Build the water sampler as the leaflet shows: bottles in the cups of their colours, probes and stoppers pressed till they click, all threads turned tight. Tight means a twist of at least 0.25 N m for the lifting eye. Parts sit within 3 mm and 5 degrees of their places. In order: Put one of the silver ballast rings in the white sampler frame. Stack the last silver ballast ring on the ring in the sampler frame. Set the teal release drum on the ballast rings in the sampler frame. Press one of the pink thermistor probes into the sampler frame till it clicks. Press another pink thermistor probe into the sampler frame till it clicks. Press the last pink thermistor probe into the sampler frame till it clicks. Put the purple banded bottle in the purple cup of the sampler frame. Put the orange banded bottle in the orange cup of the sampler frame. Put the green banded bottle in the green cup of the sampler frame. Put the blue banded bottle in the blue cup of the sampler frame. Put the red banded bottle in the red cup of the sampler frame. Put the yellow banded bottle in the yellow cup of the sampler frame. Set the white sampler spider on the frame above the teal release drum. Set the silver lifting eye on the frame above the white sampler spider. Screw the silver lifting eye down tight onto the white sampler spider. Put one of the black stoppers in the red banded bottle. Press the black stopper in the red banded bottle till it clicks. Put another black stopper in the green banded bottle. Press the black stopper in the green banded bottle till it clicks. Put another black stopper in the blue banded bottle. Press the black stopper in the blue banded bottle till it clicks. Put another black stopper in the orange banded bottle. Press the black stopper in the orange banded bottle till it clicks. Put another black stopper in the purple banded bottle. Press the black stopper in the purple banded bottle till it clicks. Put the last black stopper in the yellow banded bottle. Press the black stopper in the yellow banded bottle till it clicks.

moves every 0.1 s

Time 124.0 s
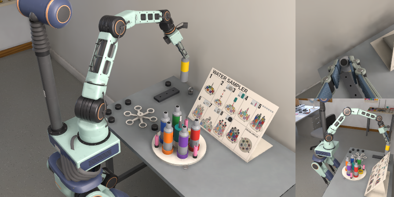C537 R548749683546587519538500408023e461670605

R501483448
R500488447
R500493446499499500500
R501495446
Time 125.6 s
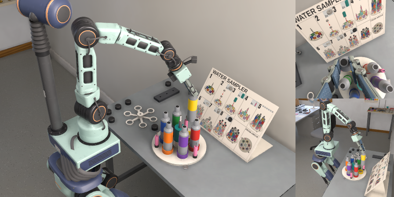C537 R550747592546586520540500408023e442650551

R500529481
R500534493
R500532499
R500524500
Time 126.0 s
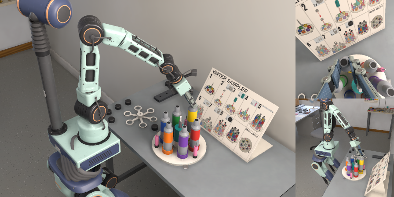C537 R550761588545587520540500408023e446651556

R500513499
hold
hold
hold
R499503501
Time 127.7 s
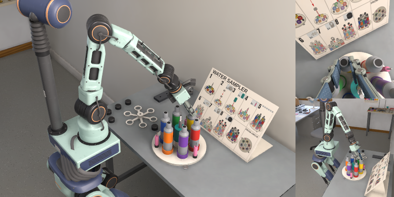C537 R550772588545587520540500408023e453652562

hold
hold
hold
R499498500
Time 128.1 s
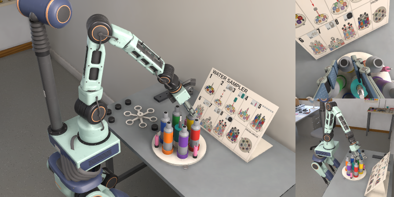C537 R550772588545587520540500408037e453652562

R496489498
R492480497
R487475497500500501500
R483477500499500502521
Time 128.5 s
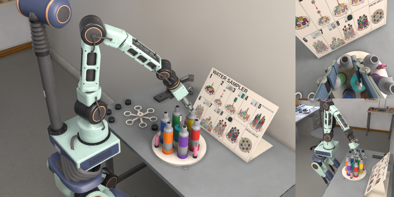C537 R546764587545587520540500408037e446651556

R476485509498500503500
R469493519498501504500
R465501527497501506500
R462506532497501507500
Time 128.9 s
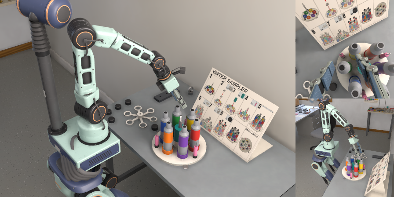C537 R534760594540590517539500408058e439650549

R461510535497501508500
R461512535497501509500
R462514535497500509500
R462516534497500509500
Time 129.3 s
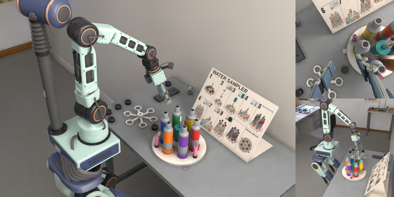C537 R517765609529595511538499408058e440650553

R462519533497500510500
R464523532497500510500
R466527531497501509500
R467531529497501509500
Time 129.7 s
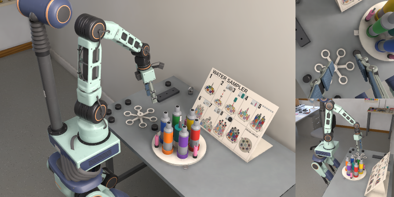C537 R501775623516599505537499407058e446651565

R471536526498500509500e515509540
R476541522498500509500
R482542516498500507500
R489541510499500506500
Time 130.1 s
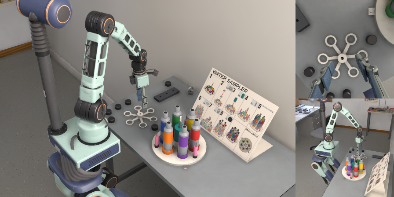C537 R490792632505600500537498407058e452656583

R494534505500500504500
R498523502500500503500
R499512500
hold
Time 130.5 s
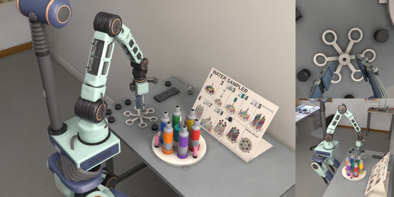C537 R488803633500600499537499407058e458661591

hold
hold
R499509500
R498518501
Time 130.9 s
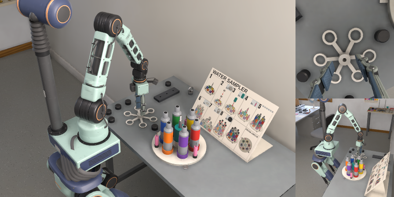C537 R488804633500600500537500407058e459661592

R499520501
R499516500
R500509500
R500503500
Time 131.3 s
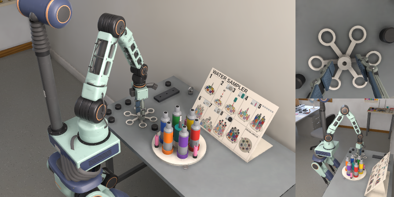C537 R488811633500600499537499407058e461665597

hold
R500500500500500500460
R500500500500500500460
R500500500500500500460
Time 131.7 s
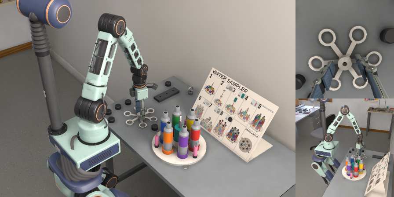C537 R488811633500600500537499407055e461665597

R500500500500500500460
R500500500500500500461
hold
hold
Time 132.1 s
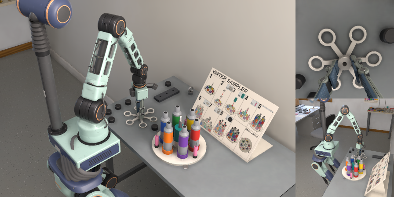C537 R488811633500600500537500407032e461665597

hold
R500488500
R501474499
R503460497
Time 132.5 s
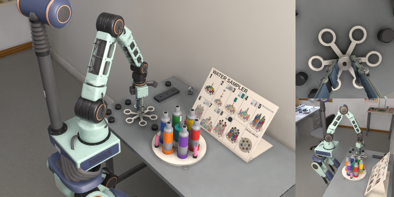C537 R488806633500600500537500407032e459662593

R506453494500501500500
R510449489
R513450485
R517453480499501500500
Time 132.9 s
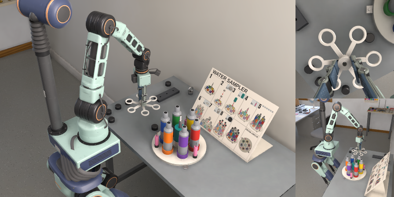C537 R491787630500600500536500407032e452654577

R521455475
R525459471
R527463468
R529468466499501500500
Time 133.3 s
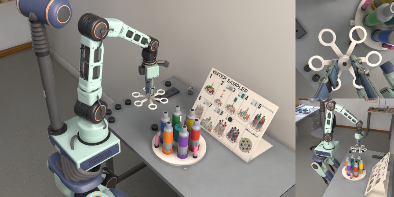C537 R502766617500600500536500407032e447651564

R531471464
R532475463500501500500
R533478462
R534481461499501499500
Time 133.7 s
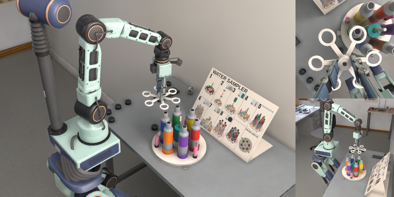C537 R516755601499600501534501406032e446651559

R535483460
R534489460499501500500
R532495461
R528505468
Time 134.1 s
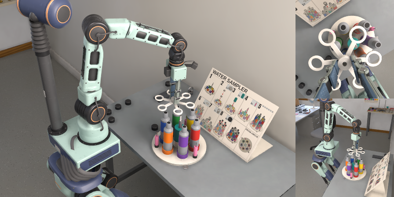C537 R531750584499600500533501406032e451651560

R521515477
R512522487
R505522495
R501513499
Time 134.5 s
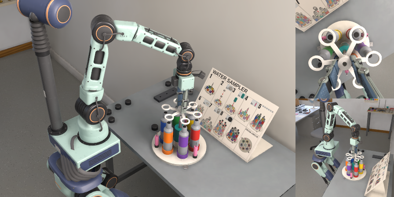C537 R537758578500600500533500406032e457653564

R500504500
hold
hold
R499504500
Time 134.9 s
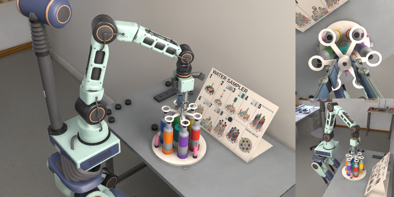C537 R537759578500600500533500406032e457653564

R499508500501501500500
R499510500
R500510499500500500500
R500511500
